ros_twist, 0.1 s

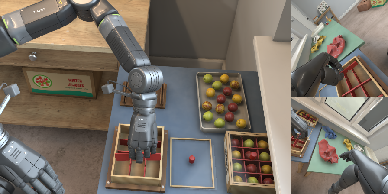R 429 -76 267, 0 0 -100, 100 -9 0, 96, tips 15 -12 123, 21 106 124, 4 106 125, -13 107 122, -28 104 102. L 566 169 100, 3 1 -100, -25 97 0, 0, tips 15 -39 123, 21 -55 122, 5 -53 120, -10 -40 66, -21 -39 60. Camera 801 -382 1034, -24 61 -76, 93 36 0

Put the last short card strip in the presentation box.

right_twist: {linear: {x: 0.000, y: 0.000, z: 0.000}, angular: {x: 0.00, y: 0.00, z: 0.00}}
right_gripper: {position: 0.096}
right_thumb: {thumb_x: 0.000, thumb_y: 0.000, thumb_z: 0.000}
right_index: {index_x: 0.000, index_y: 0.000, index_z: 0.000}
right_middle: {middle_x: 0.000, middle_y: 0.000, middle_z: 0.000}
right_ring: {ring_x: 0.000, ring_y: 0.000, ring_z: 0.000}
right_little: {little_x: 0.000, little_y: 0.000, little_z: 0.000}
left_twist: {linear: {x: -0.001, y: 0.004, z: -0.017}, angular: {x: 0.18, y: 0.05, z: -0.11}}
left_gripper: {position: 0.000}
left_thumb: {thumb_x: 0.000, thumb_y: 0.000, thumb_z: 0.000}
left_index: {index_x: 0.000, index_y: 0.000, index_z: 0.000}
left_middle: {middle_x: 0.000, middle_y: 0.000, middle_z: 0.000}
left_ring: {ring_x: 0.000, ring_y: 0.000, ring_z: 0.000}
left_little: {little_x: 0.000, little_y: 0.000, little_z: 0.000}
